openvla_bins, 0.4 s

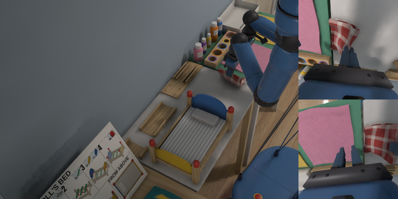R 497 -230 1838, 8 69 72, -54 64 -54, 22. L 403 -131 1778, -1 60 80, -57 66 -49, 5. Base. Camera 1312, -9 -69 -72

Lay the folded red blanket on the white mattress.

128 128 128 128 128 128 59 104 76 81 145 101 151 16 128 128 128
